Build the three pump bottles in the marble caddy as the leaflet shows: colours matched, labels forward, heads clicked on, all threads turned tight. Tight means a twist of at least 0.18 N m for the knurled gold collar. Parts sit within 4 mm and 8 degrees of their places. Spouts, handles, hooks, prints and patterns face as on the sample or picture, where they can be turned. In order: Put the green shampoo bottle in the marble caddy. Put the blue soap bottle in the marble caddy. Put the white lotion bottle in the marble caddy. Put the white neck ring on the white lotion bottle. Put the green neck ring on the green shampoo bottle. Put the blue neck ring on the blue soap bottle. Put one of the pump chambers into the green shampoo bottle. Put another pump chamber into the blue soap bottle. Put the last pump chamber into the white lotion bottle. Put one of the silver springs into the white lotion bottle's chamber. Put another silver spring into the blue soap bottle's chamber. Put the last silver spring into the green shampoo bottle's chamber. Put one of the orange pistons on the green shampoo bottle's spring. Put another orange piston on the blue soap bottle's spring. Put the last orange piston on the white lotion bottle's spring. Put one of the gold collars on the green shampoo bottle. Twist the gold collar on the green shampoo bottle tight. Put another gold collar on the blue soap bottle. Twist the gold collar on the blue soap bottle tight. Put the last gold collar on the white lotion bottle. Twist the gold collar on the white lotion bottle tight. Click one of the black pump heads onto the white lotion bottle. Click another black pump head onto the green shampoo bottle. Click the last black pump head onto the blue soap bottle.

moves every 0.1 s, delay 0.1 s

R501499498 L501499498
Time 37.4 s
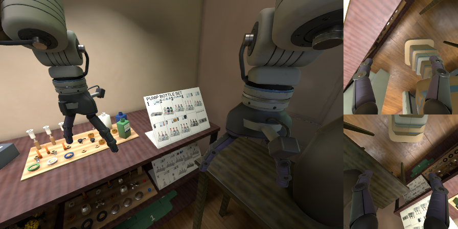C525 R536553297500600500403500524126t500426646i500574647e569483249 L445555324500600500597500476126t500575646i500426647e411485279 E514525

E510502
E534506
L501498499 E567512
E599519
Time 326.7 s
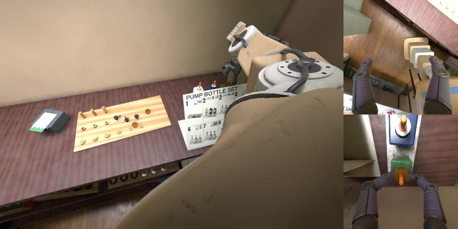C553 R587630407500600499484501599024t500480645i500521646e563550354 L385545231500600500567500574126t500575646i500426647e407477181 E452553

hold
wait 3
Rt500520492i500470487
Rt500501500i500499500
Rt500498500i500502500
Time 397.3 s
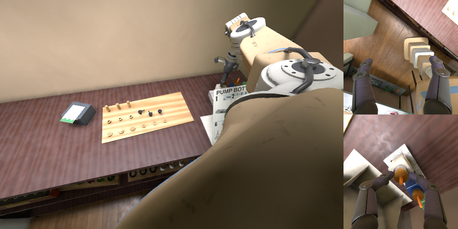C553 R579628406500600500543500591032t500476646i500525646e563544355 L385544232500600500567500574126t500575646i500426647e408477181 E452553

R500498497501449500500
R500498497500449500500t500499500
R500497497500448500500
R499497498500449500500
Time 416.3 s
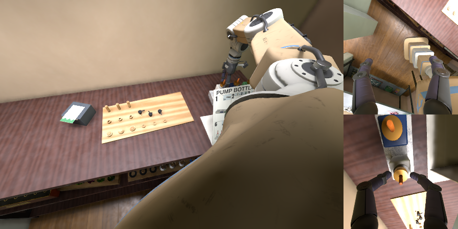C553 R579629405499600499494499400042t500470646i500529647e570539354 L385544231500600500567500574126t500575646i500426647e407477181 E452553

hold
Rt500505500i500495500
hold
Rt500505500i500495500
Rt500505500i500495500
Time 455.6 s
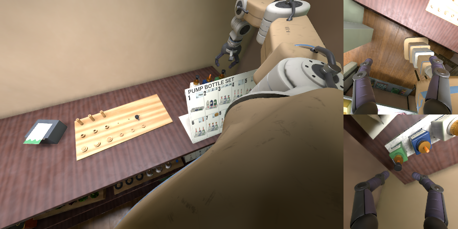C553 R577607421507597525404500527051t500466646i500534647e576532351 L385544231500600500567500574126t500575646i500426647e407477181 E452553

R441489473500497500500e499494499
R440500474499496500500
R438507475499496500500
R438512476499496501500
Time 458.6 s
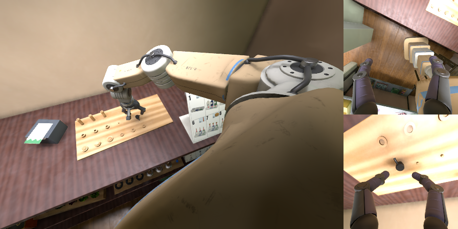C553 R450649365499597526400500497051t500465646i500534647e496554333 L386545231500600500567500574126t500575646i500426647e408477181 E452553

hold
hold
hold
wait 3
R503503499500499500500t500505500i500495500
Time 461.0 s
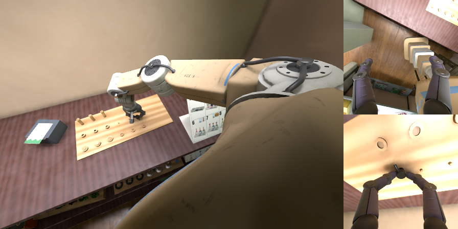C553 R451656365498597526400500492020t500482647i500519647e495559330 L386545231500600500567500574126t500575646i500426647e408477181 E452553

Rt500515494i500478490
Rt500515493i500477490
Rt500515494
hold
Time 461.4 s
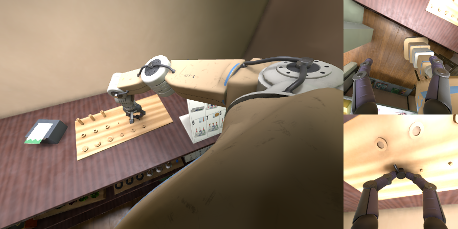C553 R451656365498597526400500492017t500483646i500518646e495559330 L386545231500600500567500574126t500575646i500426647e408477181 E452553

hold
R503490499
R503480500
R505468502
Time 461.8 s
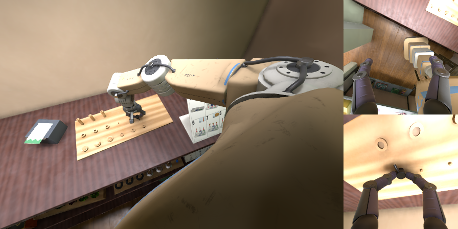C553 R451655365498597526400500492017t500483646i500518646e496558331 L386545231500600500567500574126t500575646i500426647e408477181 E452553

R509459506500501500500
R518453516500502500500
R527451527499503500500
R535457535499504500500
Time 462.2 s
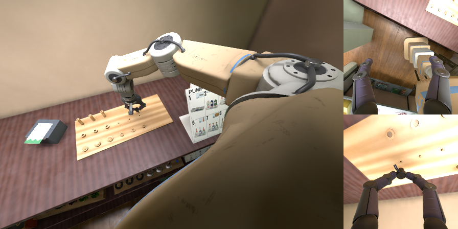C553 R454639369498596527400500493017t500483646i500518646e503547342 L386545231500600500567500574126t500575646i500426647e408477181 E452553

R540464538500504499500
R545470539500505499500e531480518
R547474538500505500500e535481515
R551477537500505500500
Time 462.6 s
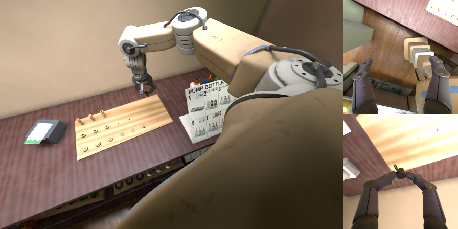C553 R470623385500597526400500499017t500483646i500518646e518536352 L386545231500600500567500574126t500575646i500426647e408477181 E452553

R552481534500505500500
R555483532500505499500
R557485529500505499500
R559486527500505500500
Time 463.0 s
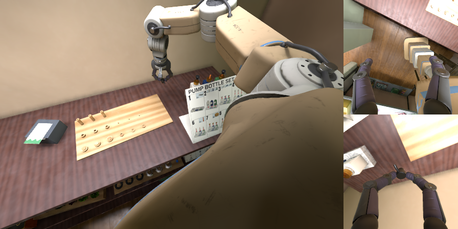C553 R493615400502597526400500506017t500483646i500518646e535531357 L386544231500600500567500574126t500575646i500426647e408477181 E452553

R560486524500505500500
R559487519500505500500
R562487516501505499500
R562487513501505499500
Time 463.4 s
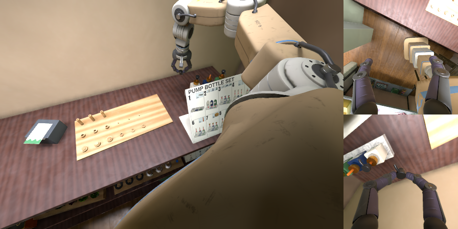C553 R518609411503597525401500514017t500483646i500518646e553529357 L386544231500600500567500574126t500575646i500426647e408477181 E452553

R563488510500504499500
R561491506500504500500
R558496503501504500500
R546503501
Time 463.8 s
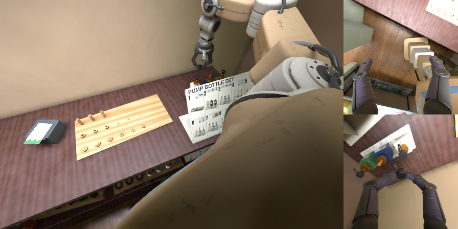C553 R546605416505597525402500520017t500483646i500518646e569529354 L385544231500600500567500574126t500575646i500426647e408477181 E452553

R533509500
R517511499
R506510498
R501505498
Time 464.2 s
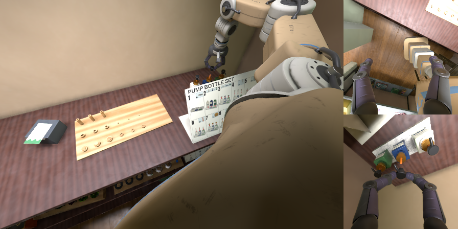C553 R561609417505597525402500522017t500483646i500518646e577531351 L385544231500600500567500574126t500575646i500426647e407477181 E452553

hold
hold
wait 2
R499498498
R497497497
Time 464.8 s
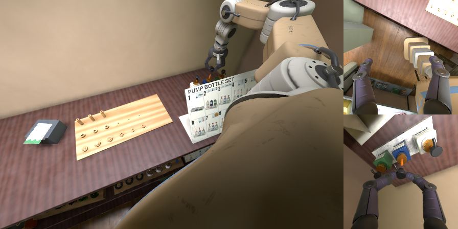C553 R561611417506597525402500522017t500483646i500518646e577532351 L385544231500600500567500574126t500575646i500426647e407477181 E452553

hold
hold
hold
hold
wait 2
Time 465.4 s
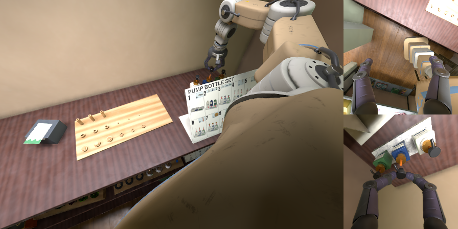C553 R560611417506597525402500522017t500483646i500518646e577532351 L385544231500600500567500574126t500575646i500426647e407477181 E452553

R500503498500503500500
R500507498500505500500e492498503 Le500500504
R500509498500504500500
R500508498
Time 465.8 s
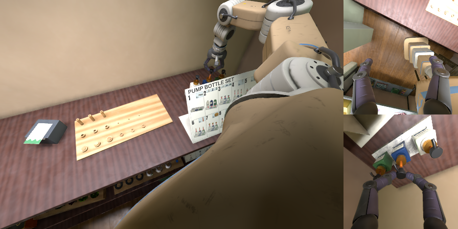C553 R560613417507597525404500526017t500483646i500518646e576532352 L385544231500600500567500574126t500575646i500426647e407477181 E452553

R501509498
R501508498
R500503498
R500499497
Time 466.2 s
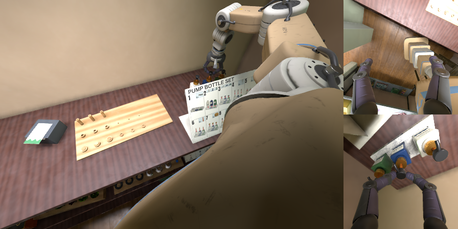C553 R560617417507597525404500527017t500483646i500518646e575533352 L385544231500600500567500574126t500575646i500426647e407477181 E452553

R500498498
hold
hold
hold
R501501499t500519492i500472487
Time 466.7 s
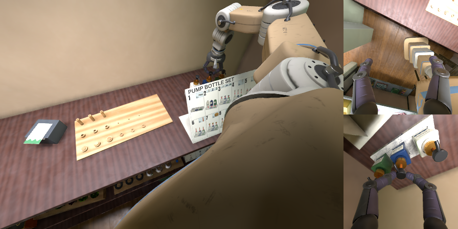C553 R560617417507597525404500527017t500483646i500518646e575533352 L385544232500600500567500574126t500575646i500426647e407477181 E452553

R501505499t500530484i500458474
R501507499t500536477i500450463
R501508500
R502510500i500450463
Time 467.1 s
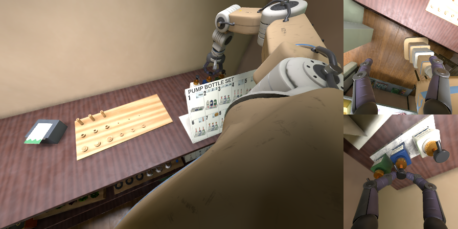C553 R560618417507597525404500527016t500485645i500517646e575533353 L385544232500600500567500574126t500575646i500426647e408477181 E452553

R502511499t500534479
R501508499
hold
hold
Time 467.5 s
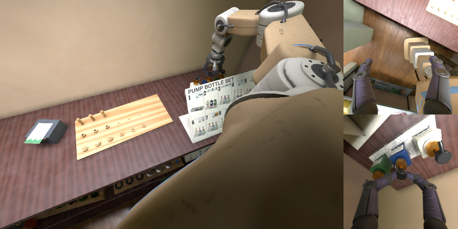C553 R561620418507596526404499527015t500486644i500518645e574534353 L385545232500600500567500574126t500575646i500426647e408477182 E452553

hold
R502504498t500532481i500452467
R502500498t500527485i500457474
R502498498t500522489i500464481
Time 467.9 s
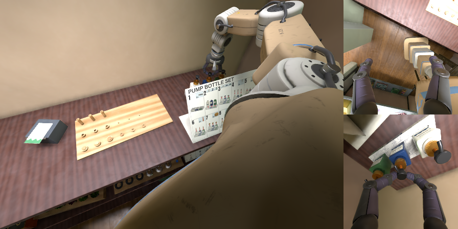C553 R560619418507596526404500527016t500486644i500518646e574534353 L385545232500600500567500574126t500575646i500426647e408477182 E452553

R502497498t500519492i500468485
R501497497t500517493i500471487
Rt500515494i500473488
Rt500515494i500475489
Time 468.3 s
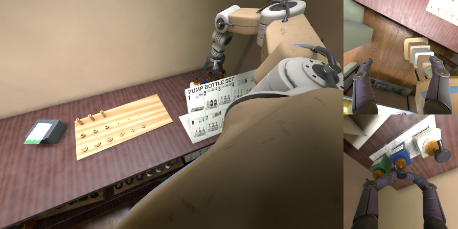C553 R561619417507597525404500527017t500485645i500518646e575533352 L385544232500600500567500574126t500575646i500426647e408477181 E452553

Rt500514494i500477490
Rt500511496i500483494
Rt500504499i500494498
Rt500499500i500501500
Rt500497500i500503500
Rt500495500i500504500
Rt500492500i500505499
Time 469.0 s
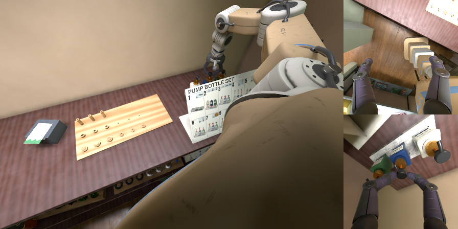C553 R560619417507597525404500527021t500483645i500521647e575533352 L385544231500600500567500574126t500575646i500426647e408477181 E452553

Ri500504500
hold
Ri500500501
hold
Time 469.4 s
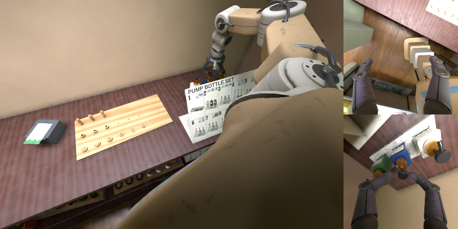C553 R561619417507597525404500527033t500475645i500525647e575533352 L385544231500600500567500574126t500575646i500426647e407477181 E452553

Rt500500501i500499500
hold
hold
R498497499
R496497500
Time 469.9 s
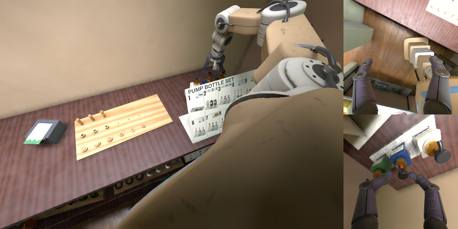C553 R560619417507597525404500527033t500475646i500525647e575533352 L385544231500600500567500574126t500575646i500426647e407477181 E452553

R496497499
hold
hold
hold
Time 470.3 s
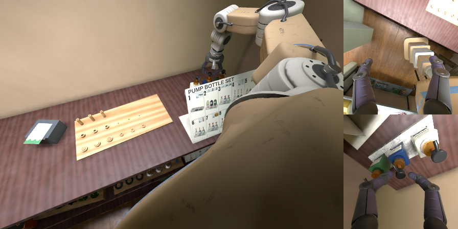C553 R559618417507597525404500527033t500475646i500525647e574533353 L385544231500600500567500574126t500575646i500426647e407477181 E452553

hold
Rt500506500i500494500
hold
Rt500506500
Rt500506500i500494500
Rt500506500i500494500
